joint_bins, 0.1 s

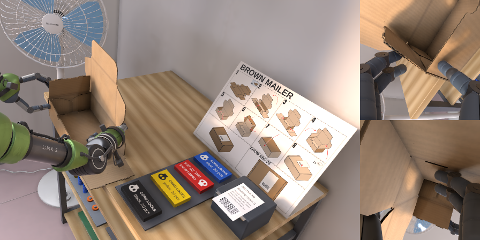R joints -6 8 42 -38 38 -100, 559 -27 816, 39 78 -50, -90 19 -40, 45, tips 0 -32 146, 12 30 147, -12 30 147. L joints 13 -20 91 41 -56 -32, 463 182 870, 91 -27 -31, -40 -39 -83, 51, tips 0 37 145, 12 -35 146, -12 -28 146. Torso joints 768. Base. Camera 146 -711 1433, 61 57 -56, 74 -65 15

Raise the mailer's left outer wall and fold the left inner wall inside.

128 128 127 130 130 126 100 128 128 128 128 128 128 128 128 128 118 126 133 111 136 139 99 128 130 128 128 126 129 128 126 128 128 128 128 128
